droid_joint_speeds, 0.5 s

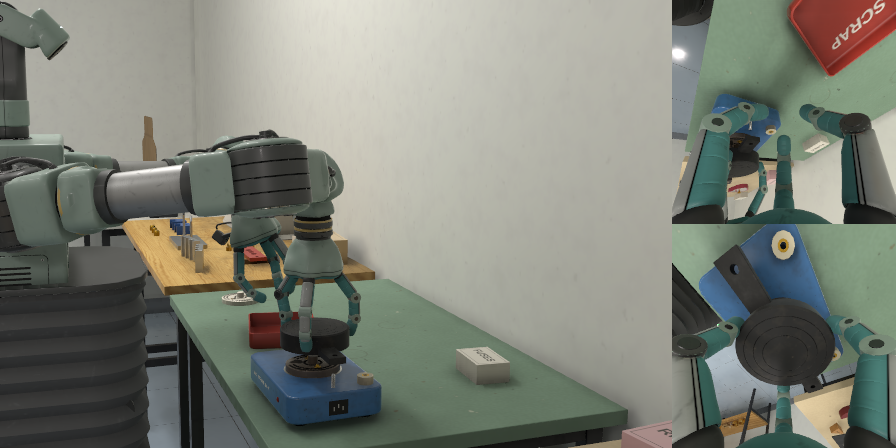R joints 102 39 -102 110 -114 99 -84, 467 -175 112, 1 0 -100, 55 -83 0, 100, tips 0 -56 147, 51 29 147, -51 29 147. L joints 86 24 -79 122 -146 115 123, 454 26 135, 31 -15 -94, 42 91 0, 42, tips 0 29 146, 25 -14 147, -25 -15 147. Torso joints 302. Base. Camera 114 -1424 489, 29 94 -16, 96 -30 0

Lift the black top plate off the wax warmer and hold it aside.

[0.10, 0.17, -0.09, -0.26, -0.23, -0.16, -0.31, 0.40, 0.000, 0.000, 0.000, 0.000, 0.000, 0.000, 0.000, 0.000, 0.000, 0.00, 0.00, 0.00, 0.00, 0.00, 0.00, 0.00, 0.71, 0.000, 0.000, 0.000, 0.000, 0.000, 0.000, 0.000, 0.000, 0.000, 0.000, 0.000, 0.000, 0.000]
